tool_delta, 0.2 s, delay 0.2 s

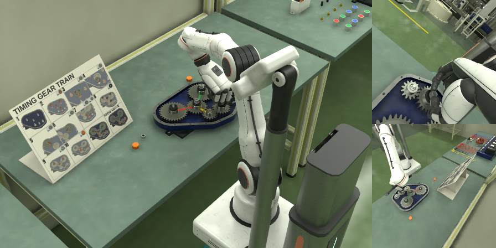R 141 1257 1516, 1 100 1, 80 0 -60, 1, tips 20 51 154, 32 82 157, 9 64 89, -14 61 79, -31 60 72. Base. Camera 1322, 0 67 74, 100 0 0

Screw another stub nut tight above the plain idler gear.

R499499503500499508499t509519490i498479486m500500500r500500500l501500500 B500500500
